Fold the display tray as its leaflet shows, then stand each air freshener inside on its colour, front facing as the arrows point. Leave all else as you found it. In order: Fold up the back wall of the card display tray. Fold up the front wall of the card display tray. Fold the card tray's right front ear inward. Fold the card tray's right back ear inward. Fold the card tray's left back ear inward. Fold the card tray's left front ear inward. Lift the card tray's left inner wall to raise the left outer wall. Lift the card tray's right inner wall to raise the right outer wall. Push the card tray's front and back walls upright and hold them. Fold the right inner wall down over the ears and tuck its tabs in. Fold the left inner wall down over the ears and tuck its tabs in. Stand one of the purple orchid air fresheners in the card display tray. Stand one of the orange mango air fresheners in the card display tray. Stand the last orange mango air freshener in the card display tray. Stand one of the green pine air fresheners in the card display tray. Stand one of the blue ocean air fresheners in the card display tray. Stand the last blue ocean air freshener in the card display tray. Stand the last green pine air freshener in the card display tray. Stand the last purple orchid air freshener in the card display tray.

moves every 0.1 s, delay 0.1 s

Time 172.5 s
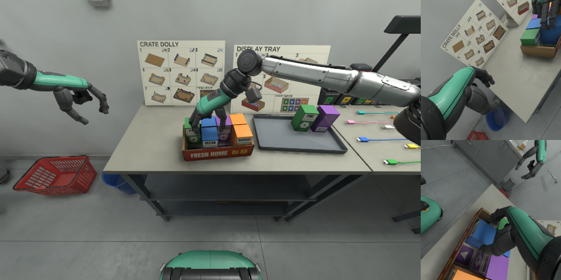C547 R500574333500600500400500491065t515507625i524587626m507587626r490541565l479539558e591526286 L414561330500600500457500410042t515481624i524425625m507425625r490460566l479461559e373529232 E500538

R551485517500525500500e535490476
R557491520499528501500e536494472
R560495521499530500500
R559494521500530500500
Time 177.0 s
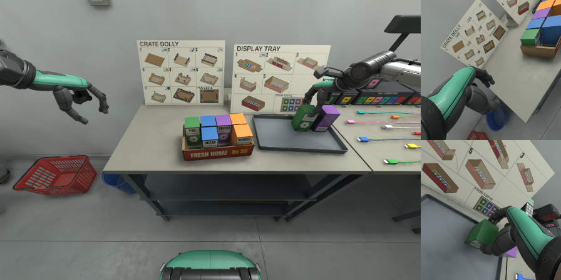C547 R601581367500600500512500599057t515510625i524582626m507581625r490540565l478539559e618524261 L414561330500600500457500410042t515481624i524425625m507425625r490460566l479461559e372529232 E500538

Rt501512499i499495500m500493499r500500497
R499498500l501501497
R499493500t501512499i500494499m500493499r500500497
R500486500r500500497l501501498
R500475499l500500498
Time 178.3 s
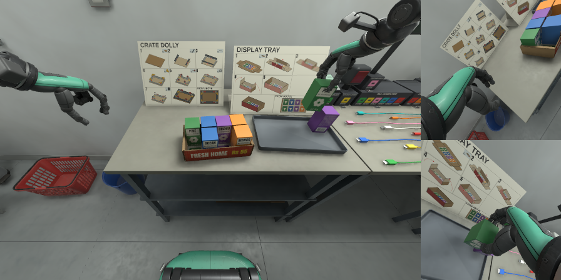C547 R601553367500600500512500599055t515511625i524581625m507581625r490541556l478542551e616517261 L414561330500600500457500410042t515481624i524425625m507425625r490460566l479461559e373529233 E500538

Rr499502499
R496499498
R477498493500499500500
R456497487500498500500
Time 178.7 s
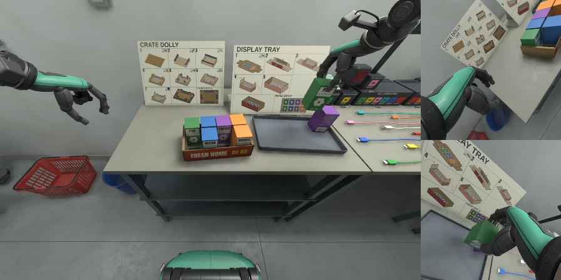C547 R597553366500600500511500599055t515511625i524581625m507581625r490543555l478542551e616517261 L414561330500600500457500410042t515481624i524425625m507425625r490460566l479461559e372529233 E500538

R444496483500497500500
R443496482500497500500e496492503
R443496482500497500500e494490505
R443496482500497500500e492491508
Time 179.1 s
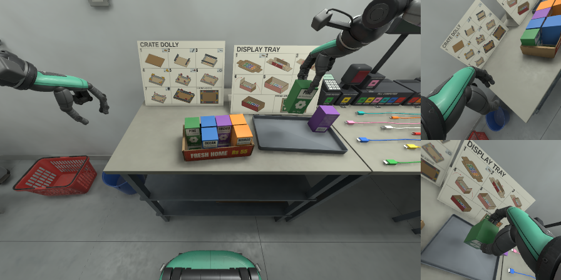C547 R574551359500600500507500600055t515511625i524581625m507581625r489543555l478542551e615514261 L414561330500600500457500410042t515481624i524425625m507425625r490460566l479461559e372529233 E500538

R443496483500496500500e490490510
R443497483
R443498482499497500500
R443500482499497500500
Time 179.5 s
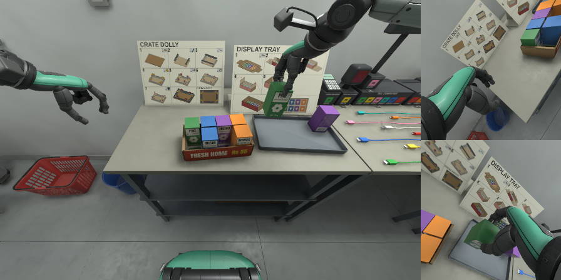C547 R550550352500600500503500600055t515511625i524581625m507581625r489543555l478542551e610510267 L414561330500600500457500410042t515481624i524425625m507425625r490460566l479461559e372529233 E500538

R444500483500496500500e479489518
R443500483500497501500e476487518
R443500482500497501500e474487518
R443501482500497500500e469488520
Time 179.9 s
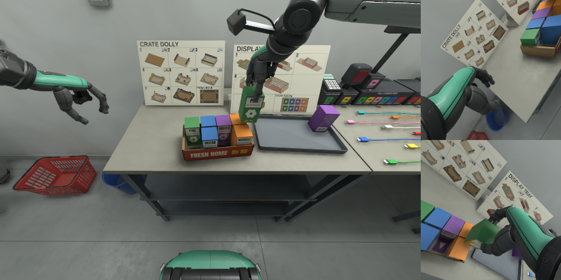C547 R527551344500600500498500600055t515511625i524581625m507581625r489543555l478542551e600505274 L414561330500600500457500410042t515481624i524425625m507425625r490460566l479461559e372529232 E500538

R444502483500497500500e467490520
R444503483500497500500e464491519
R444503483500497501500e463492517
R444502483500496501500e460494516
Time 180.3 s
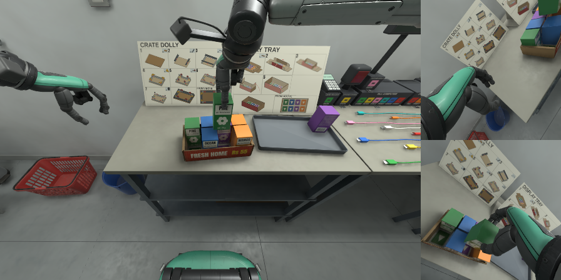C547 R503552337500600500494500600055t515511625i524581625m507581625r489543555l478542551e585501282 L414561330500600500457500410042t515481624i524425625m507425625r490460566l479461559e372529233 E500538

R450502484e462495513
R459502486500498500500e468496509
R472501491500498500500
R484500495
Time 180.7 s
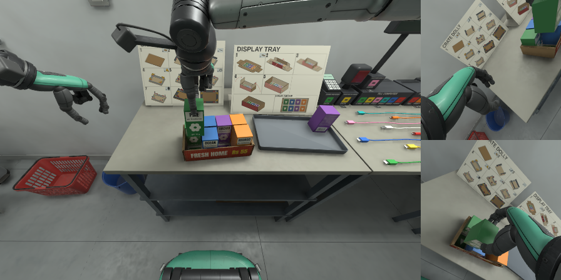C547 R486553332500600500490500600055t515511625i524581625m507581625r489543555l478542551e572499287 L414561330500600500457500410042t515481624i524425625m507425625r490460566l479461559e373529233 E500538

R494500498
hold
R500499500
hold
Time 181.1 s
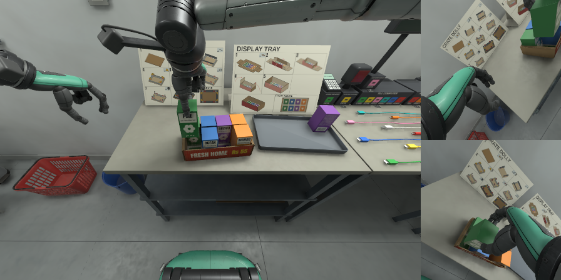C547 R484553331500600500490500600055t515511625i524581625m507581625r489543555l478542551e570499287 L414561330500600500457500410042t515481624i524425625m507425625r490460566l479461559e372529232 E500538

R500500499
R502503498500499500500
R503507497500498500500
R502511497
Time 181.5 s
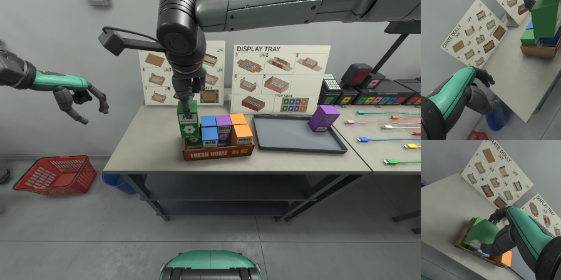C547 R484554331500600500489500599055t515511625i524581625m507581625r489543555l478542551e571500287 L414561330500600500457500410042t515481624i524425625m507425625r490460566l479461559e373529232 E500538

R501515498
R501519500
R502522501
R502523501e500507503
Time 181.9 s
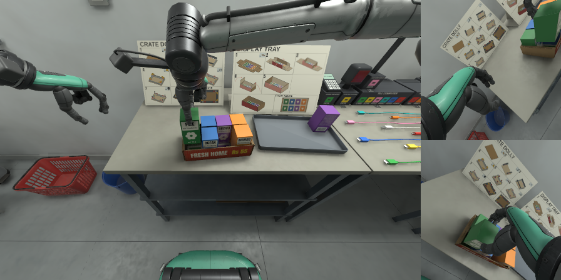C547 R485562330500600500488500599055t515511625i524581625m507581625r489543555l478542551e572503288 L414561330500600500457500410042t515481624i524425625m507425625r490460566l479461559e373529232 E500538

R501522501e499504502
R500521499501500500500e498506503
R500521497502500500500e500507503
R500521495503500501500
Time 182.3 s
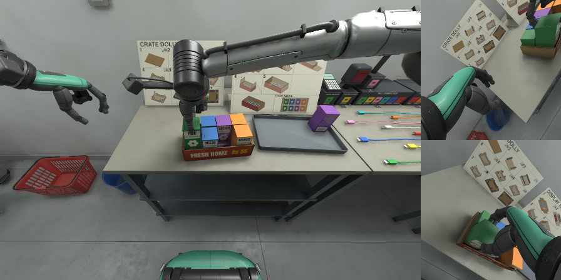C547 R485572330500600501488499599055t515511625i524581625m507581625r489543555l478542551e571506290 L414561330500600500457500410042t515481624i524425625m507425625r490460566l479461559e373529232 E500538

R500518495504500501500
R501515496505500500500
R501511497505500500500
R501508497504500500500
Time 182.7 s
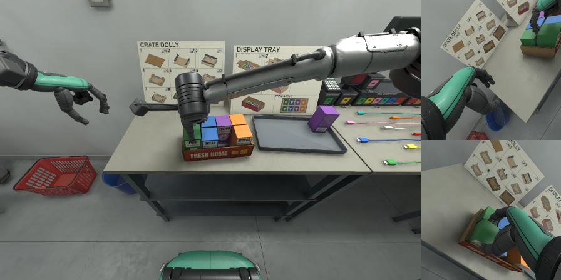C547 R485579329499600507488492599055t515511625i524581625m507581625r489543555l478542551e571509291 L414561330500600500457500410042t515481624i524425625m507425625r490460566l479461559e372529232 E500538

R500508497503500500500t500509499i500496500m499495499
Rt500503500i500499500m500498500
Rt500499500i500501500m500501500
R501500500t500499500i500501500m500502500
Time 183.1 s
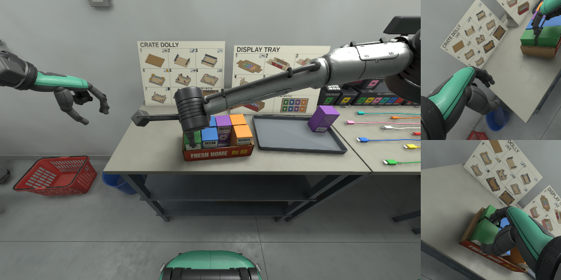C547 R485581329499599510488490599057t515510625i524582625m507581626r489543555l478542551e570509291 L414561330500600500457500410042t515481624i524425625m507425625r490460566l479461559e373529233 E500538

Rt500498500i500502500m500502500
Rt500498500i500502500m500503500
Rt500496500i500505500m500507500r500499501l500499501
Rt500497500m500507500r500499502
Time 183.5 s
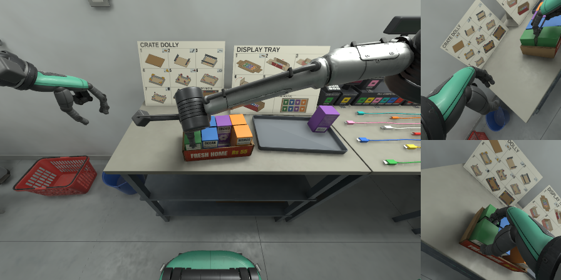C547 R485581329499599510488490599062t515507625i524584625m507584625r490543556l478542551e570510291 L414561330500600500457500410042t515481624i524425625m507425625r490460566l479461559e373529233 E500538

Rt500499500m500507500r500498506l501498505
Ri500502500m500506500r500499504l501499504
R500497501m500506500r500499507l501499506
R503482503495500500500
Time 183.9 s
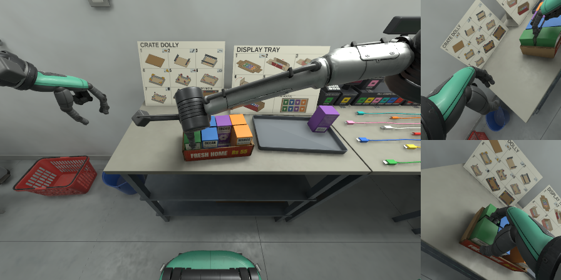C547 R485580329499599510488490599067t515506624i524588625m507588625r490541562l478540556e570509291 L414561330500600500457500410042t515481624i524425625m507425625r490460566l479461559e372529233 E500538

R510468506490500500500t500499500r500499504l501499504e513487492
R529470510491501500500m500501500r500500502l500500502e528487487
R549482514496502500500m500497500
R561491516499502500500
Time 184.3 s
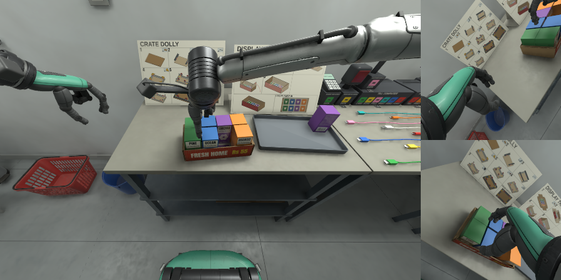C547 R497570332500600500490500599070t515505625i524588625m507591625r490540566l478539560e582505286 L414561330501600500457500410042t515481624i524425625m507425625r490460566l479461559e373529232 E500538

R563494517500502500500
R563495517500502499500e544507475
R562496517500503499500e539505473
R561496517500503500500e537509472
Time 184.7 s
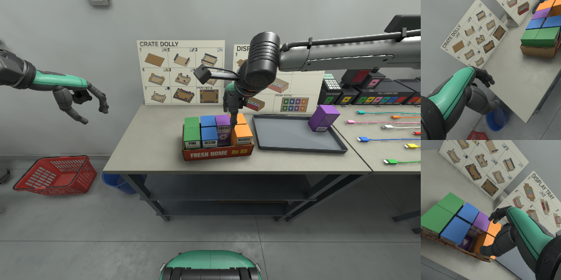C547 R522568339500600500493500600069t515505625i524588625m507589625r490541566l478539560e600508276 L414561330500600500457500410042t515481624i524425625m507425625r490460566l479461559e372529232 E500538

R561497517e532511473
R562498518500502500500e528510473
R562499518500503500500
R560501517
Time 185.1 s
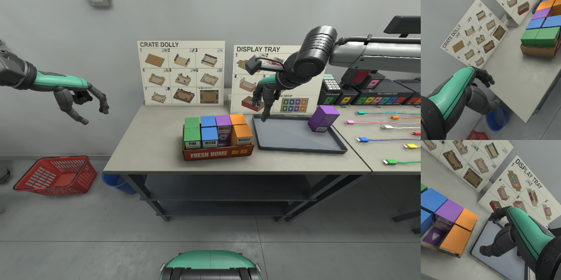C547 R548567347499600500496500600069t515505625i524588625m507589625r490541566l478539560e613513265 L414561330500600500457500410042t515481624i524425625m507425625r490460566l479461559e372529233 E500538

R558500517500502499500
R557501516500502499500
R557502516500502500500e510507485
R556503515500502500500e508506488
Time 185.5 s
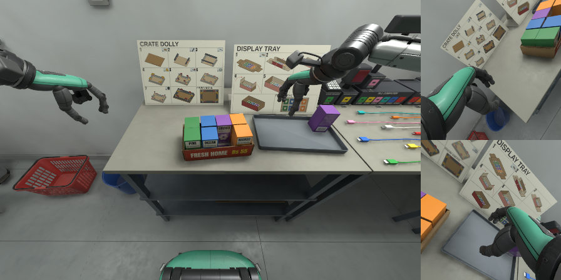C547 R572567354500600500499500600069t515505625i524588625m507589625r490541566l478539560e619518257 L414561330500600500457500410042t515481624i524425625m507425625r490460566l479461559e372529232 E500538

R556504516501503500500e506506491
R556505516e504506494
R556505516500502500500
R556505515500502499500
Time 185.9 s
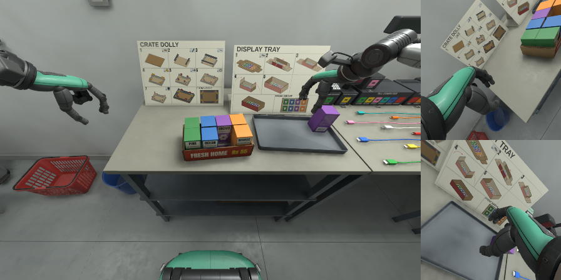C547 R595570360499600500502500600069t515505625i524588625m507589625r490541566l478539560e621520255 L414561330500600500457500410042t515481624i524425625m507425625r490460566l479461559e372529233 E500538

R555505515500503499500
R549504514
R541503512501502500500
R528502508
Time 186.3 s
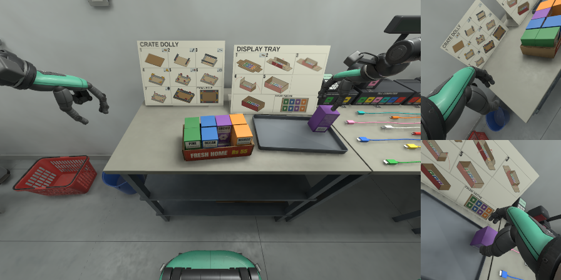C547 R616571366499600500505500600069t515505625i524588625m507589625r490541566l478539560e619522258 L414561330500600500457500410042t515481624i524425625m507425625r490460566l479461559e372529232 E500538

R516501504
R507500502
hold
hold
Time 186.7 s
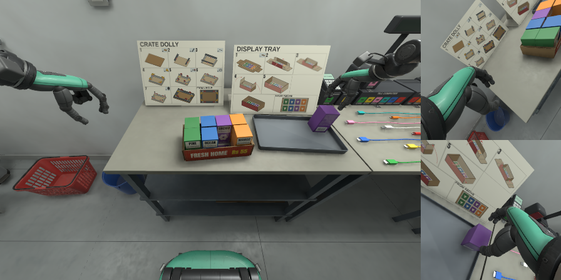C547 R620572367500600500506500600069t515505625i524588625m507589625r490541566l478539560e619523259 L414561330500600500457500410042t515481624i524425625m507425625r490460566l479461559e372529232 E500538

hold
R501510498e501499498
R502519496500501499500
R502522496
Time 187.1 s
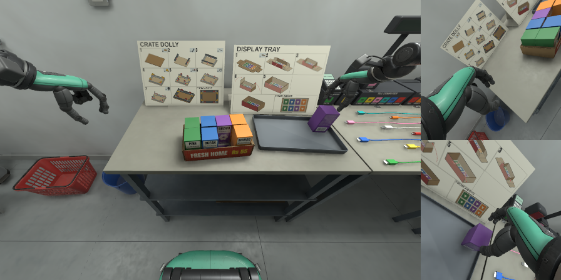C547 R621576367500600500506500600069t515505625i524588625m507589625r490541566l478539560e619523258 L414561330500600500457500410042t515481624i524425625m507425625r490460566l479461559e373529232 E500538

R501519498
R500510499
R500504499
hold
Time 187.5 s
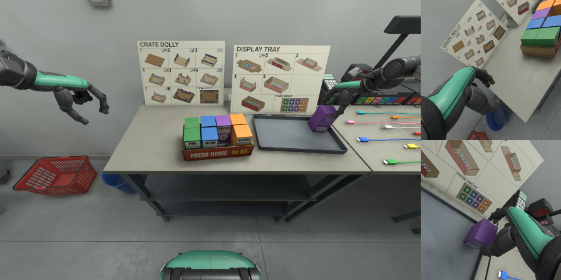C547 R621581366501600500506500600069t515505625i524588625m507589625r490541566l478539560e620525258 L414561330500600500457500410042t515481624i524425625m507425625r490460566l479461559e372529232 E500538

R500499500t500502500i500497500m500497500
Rt500504500i500495500m500495500
Rt500504500i500495500m500495500
Rt500504500i500495500m500495500
Rt500504500i500495500m500495500
